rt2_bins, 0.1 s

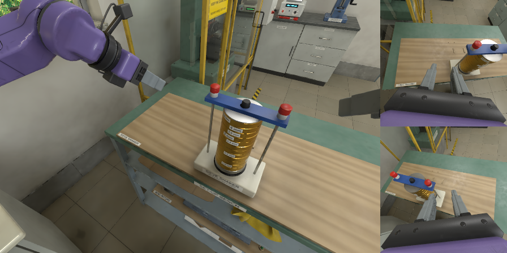R 391 -219 1269, 70 4 -71, 7 -100 0, 39. L 508 174 1214, 58 -41 -71, -58 -82 0, 36. Base. Camera 131 14 1435, 71 12 -69, 17 -99 0

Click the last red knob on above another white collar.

1 128 128 128 128 128 128 150 128 128 128 128 128 128 159 128 128 128
